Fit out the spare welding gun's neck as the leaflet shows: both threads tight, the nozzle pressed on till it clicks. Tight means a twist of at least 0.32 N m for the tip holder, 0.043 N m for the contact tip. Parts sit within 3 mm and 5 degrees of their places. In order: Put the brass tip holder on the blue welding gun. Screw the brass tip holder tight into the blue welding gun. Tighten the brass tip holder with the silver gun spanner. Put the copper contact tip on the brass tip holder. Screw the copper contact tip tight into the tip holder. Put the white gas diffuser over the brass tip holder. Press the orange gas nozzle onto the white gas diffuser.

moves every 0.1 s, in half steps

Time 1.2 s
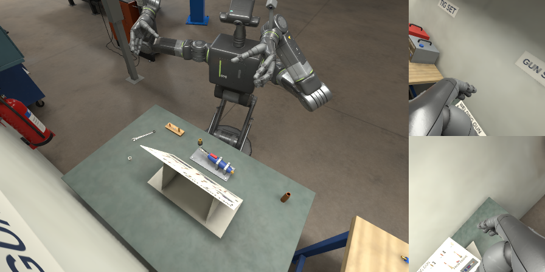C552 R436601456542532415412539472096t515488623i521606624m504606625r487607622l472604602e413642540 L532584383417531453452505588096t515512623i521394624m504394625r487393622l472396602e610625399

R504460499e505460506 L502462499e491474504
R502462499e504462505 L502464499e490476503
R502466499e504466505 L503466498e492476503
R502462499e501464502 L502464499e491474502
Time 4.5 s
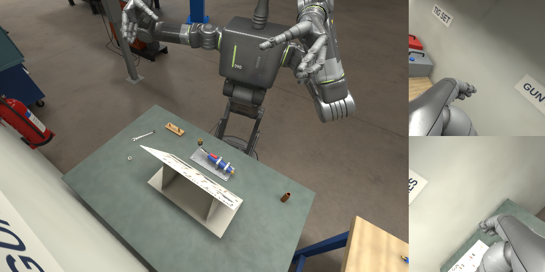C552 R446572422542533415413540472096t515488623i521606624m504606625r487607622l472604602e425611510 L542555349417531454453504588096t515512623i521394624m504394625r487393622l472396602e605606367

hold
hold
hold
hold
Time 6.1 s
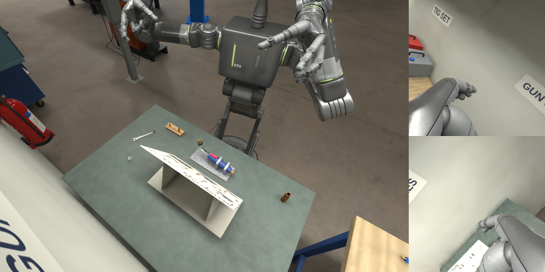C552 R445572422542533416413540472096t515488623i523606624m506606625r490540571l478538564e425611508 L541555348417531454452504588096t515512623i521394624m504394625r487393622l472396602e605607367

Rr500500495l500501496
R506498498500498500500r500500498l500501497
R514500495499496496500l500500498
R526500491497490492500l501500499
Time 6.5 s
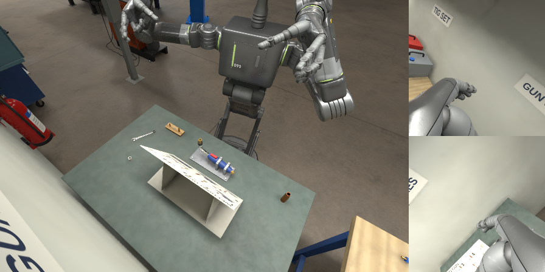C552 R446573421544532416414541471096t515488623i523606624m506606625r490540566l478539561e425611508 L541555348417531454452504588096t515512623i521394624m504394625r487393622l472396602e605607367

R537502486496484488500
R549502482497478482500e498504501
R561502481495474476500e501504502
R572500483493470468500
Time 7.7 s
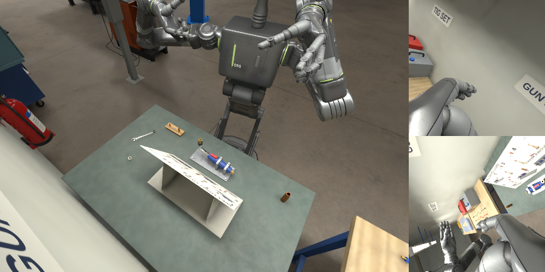C552 R486560420578453459512576436096t515488623i523606624m506606625r490540566l479539560e425619506 L541555348417531454452504588096t515512623i521394624m504394625r487393622l472396602e605607367

R497438502515472395500e504526502
R471442492522476390500e504528502
R442458477528480385500e504534502
R418478462536486382500e505534504
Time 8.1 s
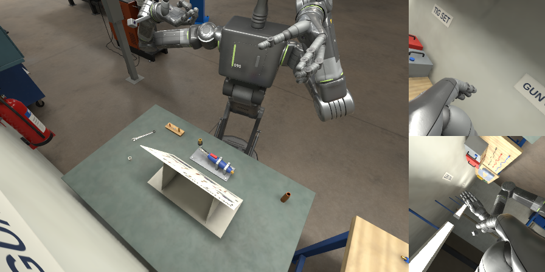C552 R479548418532415458572551452096t515488623i523606624m506606625r490540566l479539560e425624507 L541555348417531454452504588096t515512623i521394624m504394625r487393622l472396602e605607367

R403510448541490383500e508532507
R395542439547494384500
R394580430554498386500
R402614431561502388500e508528511
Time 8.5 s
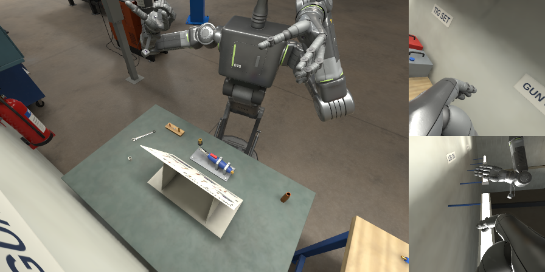C552 R455556405469433432593494464096t515488623i523606624m506606625r490540566l479539560e427631508 L541555348417531454452504588096t515512623i521394624m504394625r487393622l472396602e605607367

R418646439565504395500e510526513
R438672452569506399500e509524516
R461686469571506405500e509524516
R484694489574506413500e511522514
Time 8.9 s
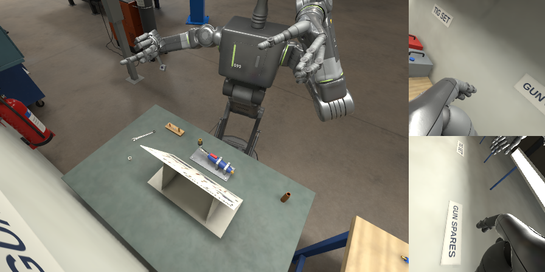C552 R440592394442504418571454447096t515488623i523606624m506606625r490540566l479539560e429636511 L541555348417531454452504588096t515512623i521394624m504394625r487393622l472396602e605607367

R507694510575506420500e511518514
R527684529575506427500e509514516
R541670547573504434500e509512516
R551648560569502442500e508510514
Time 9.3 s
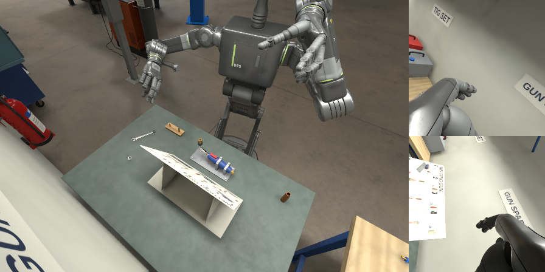C552 R445632400459569440545458421096t515488623i523606624m506606625r490540566l479539560e431640515 L541555348417531454452504588096t515512623i521394624m504394625r487393622l472396602e605607367

R555626569564502451500e508510511
R556604570560500459500e506508511
R555584572553498464500e506506511
R548566566545498470500e506504508
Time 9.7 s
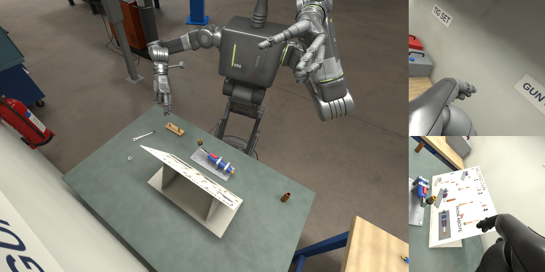C552 R456656415485596475535481408096t515488623i523606624m506606625r490540566l479539560e433642518 L541555348417531454452504588096t515512623i521394624m504394625r487393622l472396602e605607367

R542550558540498477500e502504509
R534534547531498481500e502502503
R525522536523498487500e502502503
R515512523514498492500e502502503
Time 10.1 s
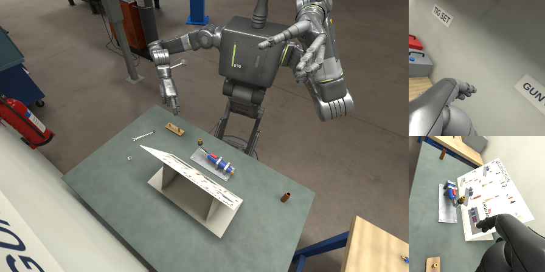C552 R464665426499600497535498406096t515488623i523606624m506606625r490540566l479539560e434643519 L541555348417531454452504588096t515512623i521394624m504394625r487393622l472396602e605607367

R508504511
hold
hold
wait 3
R504496499
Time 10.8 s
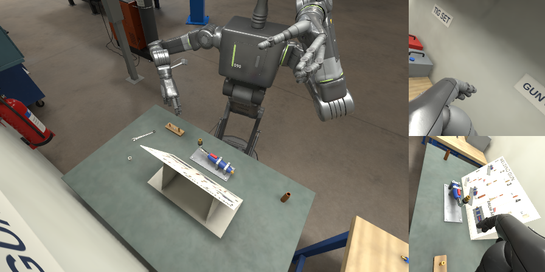C552 R465666428500600500535500406096t515488623i523606624m506606625r490540566l479539560e434643520 L541555348417531454452504588096t515512623i521394624m504394625r487393622l472396602e605607367

hold
hold
hold
R503512500t500504501i500493501m500496500
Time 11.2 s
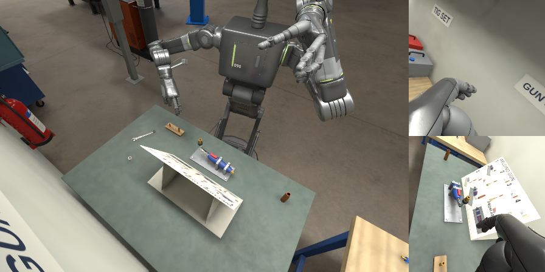C552 R465665428500600500535500406096t515488623i523605624m506606625r490540566l479539560e434643519 L541555348417531454452504588096t515512623i521394624m504394625r487393622l472396602e605607367

R503532500t500509501i500487501m500491500
R503564500t500511501i500486501m500488500
R503588500t500513500i501489500m500488500
R501604502501500502500t500512500i501489500m500488500
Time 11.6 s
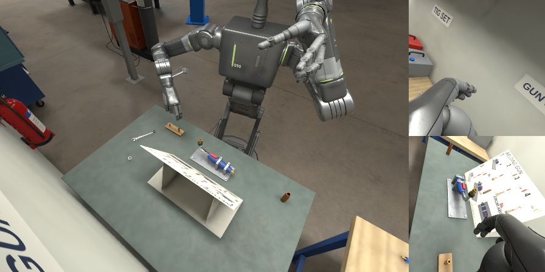C552 R465680428500600500535500406072t515503624i524588626m506592625r490540566l479539560e437648522 L541555348417531454452504588096t515512623i521394624m504394625r487393622l472396602e605607367

R501606502t500512500i500489500m500488500
R503594500t500513500i500489500m500488500
R503576500t500512500i500488500m500488500
R502548499t500510500i500487500m500488500
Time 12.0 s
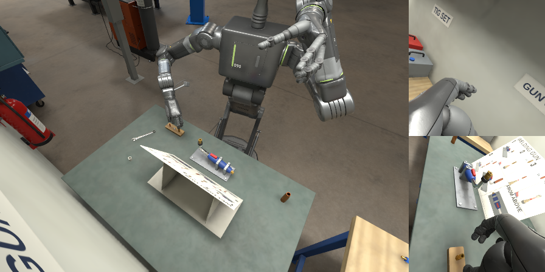C552 R465698428500600500535500406041t515518624i524573626m506576625r490540566l479539560e443655525 L541555348417531454452504588096t515512623i521394624m504394625r487393622l472396602e605607367

R500528500t500509500i500494500m500488500
Rt500509500i500495500m500495500
R501502502t500503500m500495500
Rt500504500
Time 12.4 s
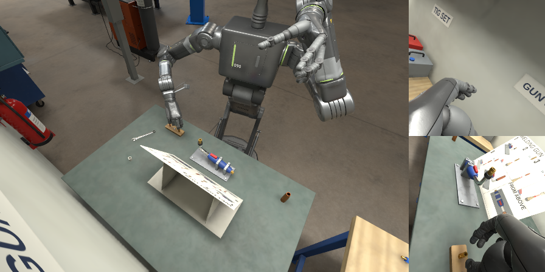C552 R465700428500600500535500407025t515526624i524566626m506567626r490540566l479539560e444656526 L541555348417531454452504588096t515512623i521394624m504394625r487393622l472396602e605607367

Rt500505499i499496499m500496499r500500499l500500499
R502498499t500502500i500500499m500499500r500501500
R502504499i500501500
R502516499
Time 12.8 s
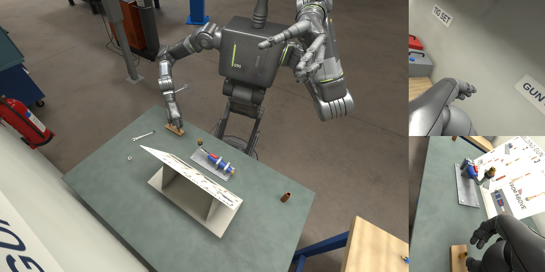C552 R465701428500600500535500406022t515528624i524565625m506565625r490541566l479539559e444657526 L541555348417531454452504588096t515512623i521394624m504394625r487393622l472396602e605607367

R503528500502502499500l500500501
R503538500
R501538502500500500500e517520502
R500528500
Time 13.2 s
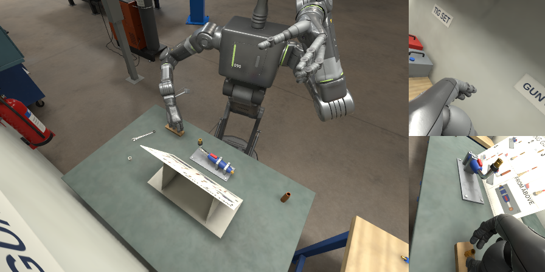C552 R465708428500600500535500406022t515528624i524566625m506565625r490541566l479539560e447660526 L541555348417531454452504588096t515512623i521394624m504394625r487393622l472396602e605607367

R502516499
hold
R503500500
hold
Rt500505500i500495500m500495500
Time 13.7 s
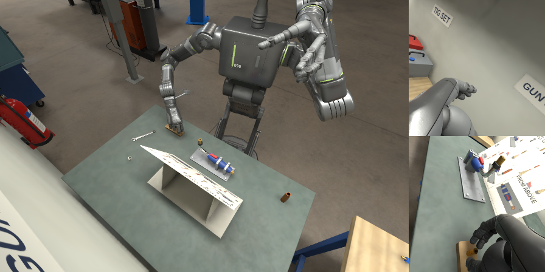C552 R465710428500600500535500406022t515528624i524566626m506565626r490541566l479539560e448661526 L541555348417531454452504588096t515512623i521394624m504394625r487393622l472396602e605607367

hold
Rt500505500i500494500m500494500
Rt500505500i500494500m500494500
Rt500505500i500494500m500494500
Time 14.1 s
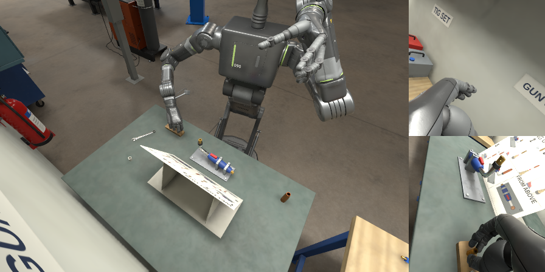C552 R465710428500600500535500406007t515535625i524558626m506557626r490541566l479539560e448661526 L541555348417531454452504588096t515512623i521394624m504394625r487393622l472396602e605607367

Rt500505500i500494500m500494500
Rt500505500i500494500m500494500
Rt500503499i499498499m500498499l500500499
Rt500507497i499498498m500497497r500500497l500500497
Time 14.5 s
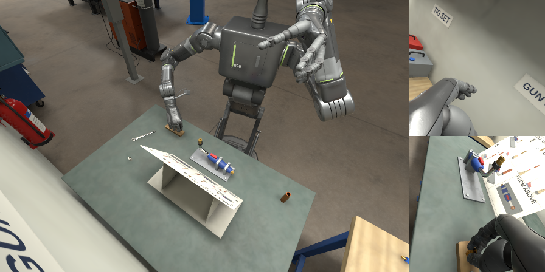C552 R465710428500600500535500406002t515537625i524554626m506554626r490541566l478539559e448661526 L541555348417531454452504588096t515512623i521394624m504394625r487393622l472396602e605607367

hold
R502496499t500505498i500499499m500498498r500500497l501500497
R502488499m500498499r500500497l501501498
R502478499t500504499r500500497l501501498
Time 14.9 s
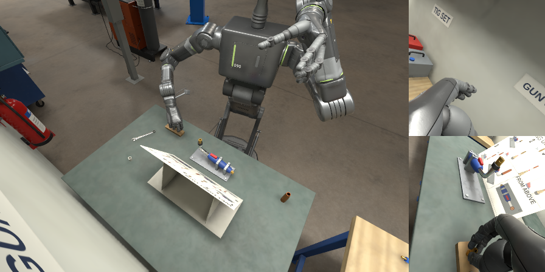C552 R465709428500600500535500406002t516538624i524555625m506555625r490541562l479540556e447661526 L541555348417531454452504588096t515512623i521394624m504394625r487393622l472396602e605607367

R501472502l500501498
R501474502
hold
R502494499
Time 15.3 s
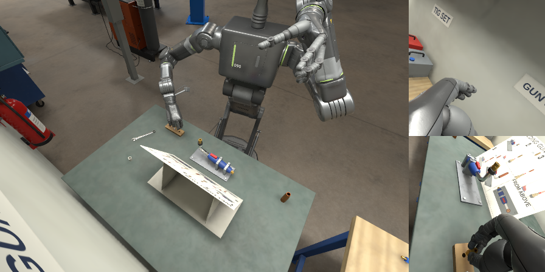C552 R465705428500600500535500406002t516538624i524555625m506555625r490541560l479541554e446659526 L541555348417531454452504588096t515512623i521394624m504394625r487393622l472396602e605607367

hold
hold
R503488498500492500500
R507474492500482500500
R510456487500464500500
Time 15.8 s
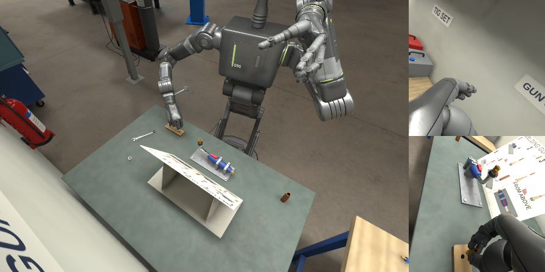C552 R466703427500600500540500408002t516538624i524555625m506555625r490541560l479541554e444658525 L541555348417531454452504588096t515512623i521394624m504394625r487393622l472396602e605607367

R515444483500448500500
R517442479500438500500r500501499
R519446475500434500500t500505498i499498499m500497498
R522450473500430500500t500506498i499497499m500496498r500501498l500500499
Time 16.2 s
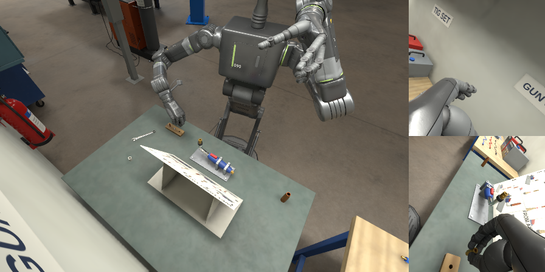C552 R468692423500600500573500431002t516538624i524555625m507555625r490541560l479541554e438655513 L541555348417531453452504588096t515512623i521394624m504394625r487393622l472396602e605607367

R524450472500430500500
R527452469500430500500l500500499
R527454467498430501500r499501499
R527458467500432500500
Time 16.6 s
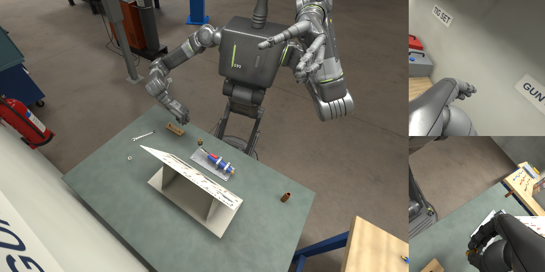C552 R473683417500600499597500474001t516538624i524555625m507554625r490542558l478541553e437657492 L541555348417531453452504588096t515512623i521394624m504394625r487393622l472396602e605607367

R527458467500432500500
R530460464500432500500e502466398
R532464463499432498500e495442401
R532466463500430500500e497430404
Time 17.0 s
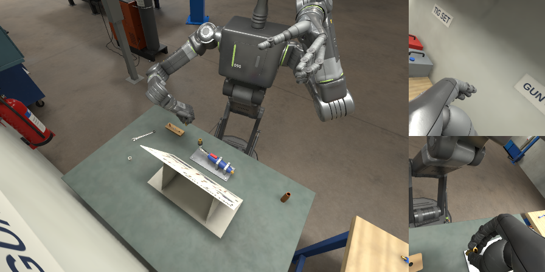C552 R479675410501600499598500522001t516538624i524555625m507554625r490542558l478541553e438651471 L541555348417531453452504588096t515512623i521394624m504394625r487393622l472396602e605607367

R532470463500432500500e507432404
R534470462497432500500e515428408
R534474459497432500500e524424406
R536478458499432498500e533426412
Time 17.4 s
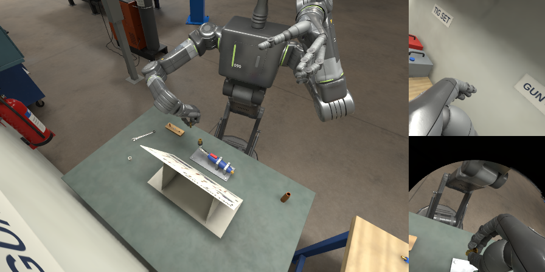C552 R485670401502600498576500565001t516538624i524555625m507554625r490542558l478541553e441637452 L541555348417531453452504588096t515512623i521394624m504394625r487393622l472396602e605607367

R536484458500432500500e544428413
R537492456500432500500i500498500m499497499e554432419
R536500458497434500500t500505499e559436425
R532510460499446498500t500504499r500499501e558448438
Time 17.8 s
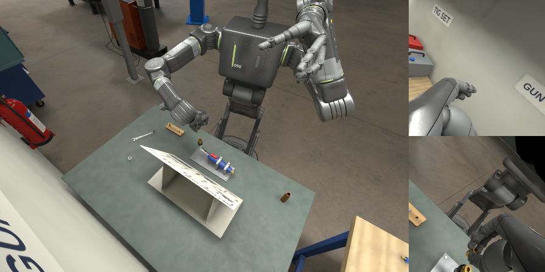C552 R492669392503600499538499592001t516538624i524555626m506554625r490542558l478541553e451623435 L541555348417531453452504588096t515512623i521394624m504394625r487393622l472396602e605607368

R527516467500460500500l501500501e555468450
R519518478500476500500e540484467
R510514490498488501500e521490484
R503506498e508494494
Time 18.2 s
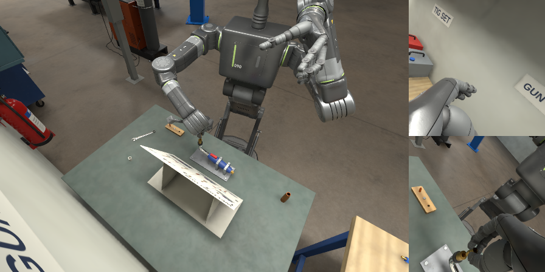C552 R496672387503600500519499598001t516538624i524555626m506554625r490542559l479541554e459618428 L542555348417531454452504588096t515512623i521394624m504394625r487393622l472396602e605607367

Re503498498
hold
hold
hold
hold
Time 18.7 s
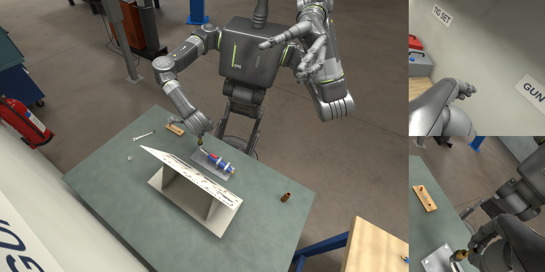C552 R497672387503600500519500598001t516538624i524555626m506554625r490542559l479541554e459618428 L542555348417531454452504588096t515512623i521394624m504394625r487393622l472396602e605607367

hold
R498498504
hold
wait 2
R500504503504500505500
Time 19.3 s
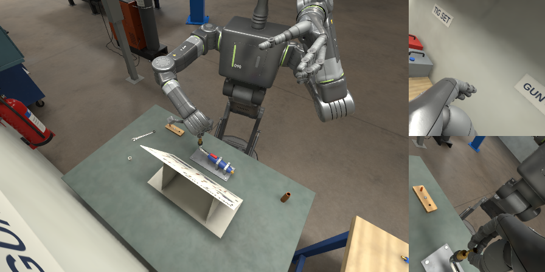C552 R496672387503600500519500598001t516538624i524555626m506554625r490542559l479541554e459618428 L542555348417531454452504588096t515512623i521394624m504394625r487393622l472396602e605607367

R501508502507500510500e519492488
R501510502e519486485
R500506500501500504500e510486493
R500504503t499504499m500498500r500500501e502492499
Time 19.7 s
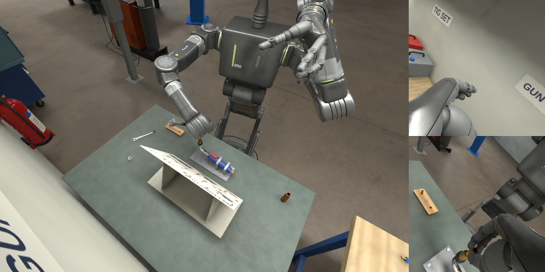C552 R496674387498600503519497598001t516538624i524555626m506554625r490542559l479541554e461616426 L542555348417531454452504588096t515512623i521394624m504394625r487393622l472396602e605606367

R500504503e503490498
R500502503e503490498
R500502503e503490498
Re502496499
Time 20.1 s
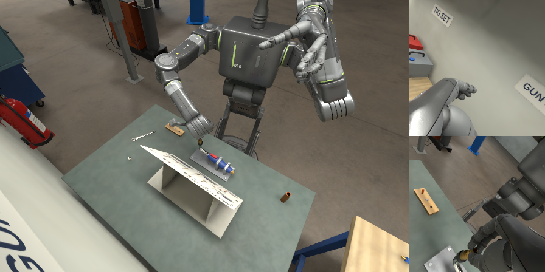C552 R496675387498600503519498598001t515538624i524554626m506553626r490542560l479541554e462614426 L542555348417531454452504588096t515512623i521394624m504394625r487393622l472396602e605607367

R500502503t499506498i499497499m500499499r500500499
Rm500498499l500500499
Rr500501498
hold
R501500504499500498500t500510497i498495498m500496498l500501499
R499498506496500495500t500511496r500501498l500501499
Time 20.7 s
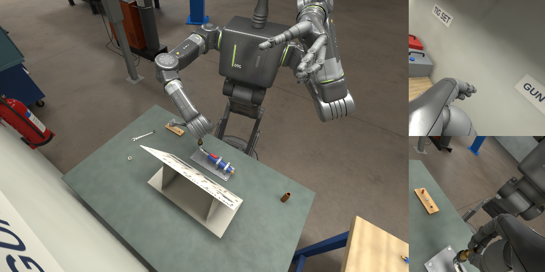C552 R496675387498600502519498598001t515538624i524554626m506554625r490542558l478541553e462613426 L542555348417531454452504588096t515512623i521394624m504394625r487393622l472396602e605607367

R498498504494524495500t500512496i499494497m500495497l500501499
R498498504495568496500m500495498l500500499e456502531
R498498504499604498500t500508498i499495499m500497499
R498498504502618499500
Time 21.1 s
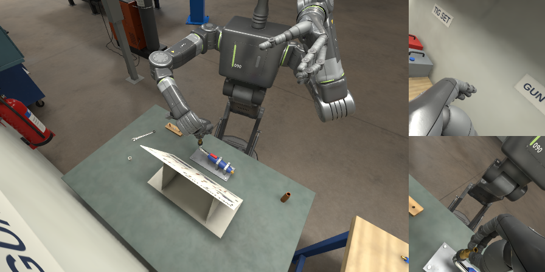C552 R496675387500600500555500584000t514539624i524553625m506553625r490543556l478542551e454614432 L542555348417531454452504588096t515512623i521394624m504394625r487393622l472396602e605606367

R499498506500622497500t502509497i498495498m500497498e423504574
R499498506499622498500t502511496m500495497
R499498506500622500500e428488590
R499498506500622500500i498494498
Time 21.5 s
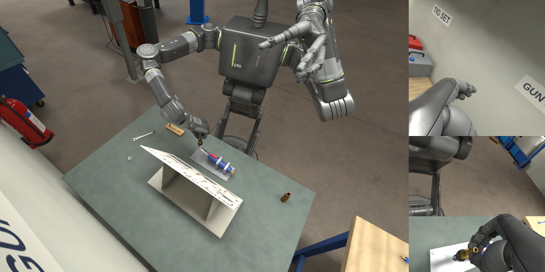C552 R496675387500600500599500514000t514539624i524554625m506553625r490543556l478542551e439613448 L541555348417531454452504588096t515512623i521394624m504394625r487393622l472396602e605607367

R502498506499610498500e455466572
R502498506499596498500e471450555
R502498503499584498500
R502498503500574497500e497438520
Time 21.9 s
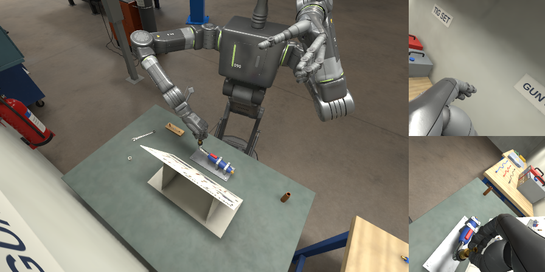C552 R495675387500600500585500448000t515539624i524554626m506552624r490543556l478542551e432605459 L541555348417531454452504588096t515512623i521394624m504394625r487393622l472396602e605606367

R504498505499564498500
R504498505500556500500e515436496
R504498505502552499500
R504498505502552499500
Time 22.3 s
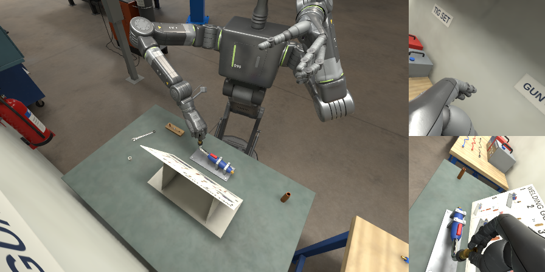C552 R495675387501600500557499418000t515539624i524554626m506552624r490543556l478542551e434593460 L541555348417531454452504588096t515512623i521394624m504394625r487393622l472396602e605607367

R504500505501560502500
R505500504501570502500
R505498504500580500500e508530471
R504498502500592500500
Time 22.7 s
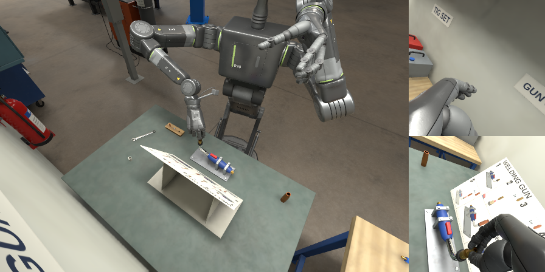C552 R496675388500600500514500401000t515539624i524555626m506552624r490543556l478542551e434597458 L541555348417531454452504588096t515512623i521394624m504394625r487393622l472396602e605607367

R506500501500608500500e538518428
R504500499500618500500i498492497m500499500
R504500499500622500500e571514405
R503500498502622499500
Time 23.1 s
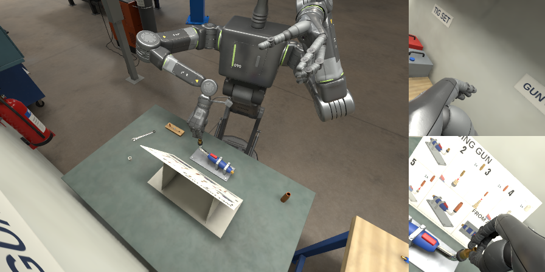C552 R496675388501600499440500420000t515540624i524555626m506549623r490543556l478542551e444601442 L541555348417531454452504588096t515512623i521394624m504394625r487393622l472396602e605607367

R502500499503620500500t501509497i499493497e576524422
R502500499503622500500t501504499i499497499e572524433
R502500499503614500500t500501500i500501500m500501500
R500498500501546502500t500499500i500502500m500502500e529504478
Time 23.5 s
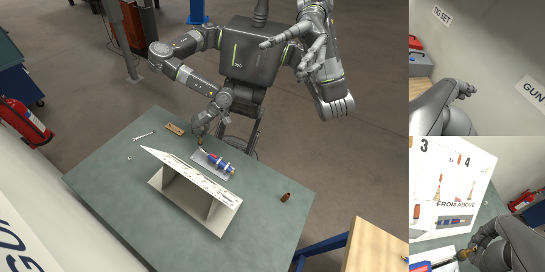C552 R496675387501600499401501488000t514538624i524555626m506549622r490543556l478542551e457605429 L542555348417531454452504588096t515512623i521394624m504394625r487393622l472396602e605606368

R500500503501458502500t500499500i500502500m500503500
R500498503498398501500t500498499i500503500m500504501
R500496503500380500500t500496500i500505500m501508502e433470561
R498496501500378500500t500494500i500507499m501513503r500500503l500500503
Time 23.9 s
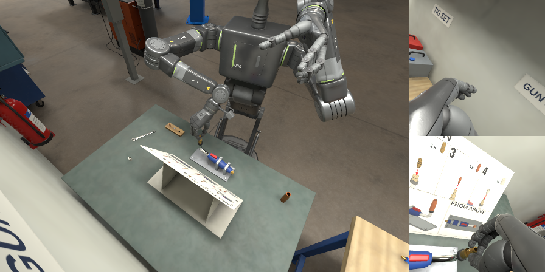C552 R496675388501600500418501443003t514536624i524559626m506550621r490543556l478542551e450601436 L542555348417531454452504588096t515512623i521394624m504394625r487393622l472396602e605607367

R498496501498378501500t501496501i499505500m501516505r500498506l501498505e430476583
R500498500498380501500i499502500m501514504r500499503l501499503
R501498504498380501500i500499500m500503501r500497504l501498503
R499498506500392500500t500499500m500498500r500498504l501499504e456484574
